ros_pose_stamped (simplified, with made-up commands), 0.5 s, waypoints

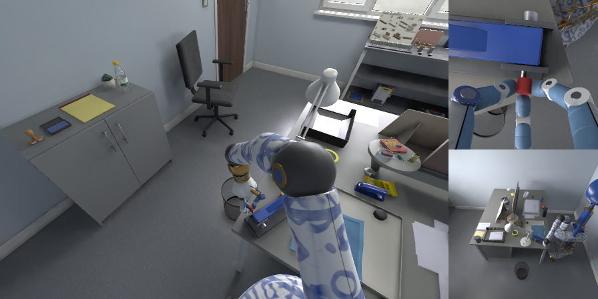R 368 299 70, -10 -33 -94, -65 74 -19, 12, tips 0 -16 146, 13 10 146, -8 5 143. Base. Head 31 46. Camera 9 193 764, 59 36 -72, 52 -85 0
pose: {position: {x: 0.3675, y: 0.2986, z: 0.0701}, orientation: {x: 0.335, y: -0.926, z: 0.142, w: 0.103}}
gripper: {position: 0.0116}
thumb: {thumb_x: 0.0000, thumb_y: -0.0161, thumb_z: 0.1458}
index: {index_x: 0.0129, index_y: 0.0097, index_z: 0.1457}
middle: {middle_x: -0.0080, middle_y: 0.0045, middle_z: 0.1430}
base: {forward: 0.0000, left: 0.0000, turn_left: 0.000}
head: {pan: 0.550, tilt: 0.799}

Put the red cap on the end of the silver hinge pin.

pose: {position: {x: 0.3674, y: 0.2983, z: 0.0645}, orientation: {x: 0.333, y: -0.922, z: 0.160, w: 0.118}}
gripper: {position: 0.0124}
thumb: {thumb_x: 0.0000, thumb_y: -0.0146, thumb_z: 0.1453}
index: {index_x: 0.0126, index_y: 0.0051, index_z: 0.1449}
middle: {middle_x: -0.0128, middle_y: 0.0074, middle_z: 0.1452}
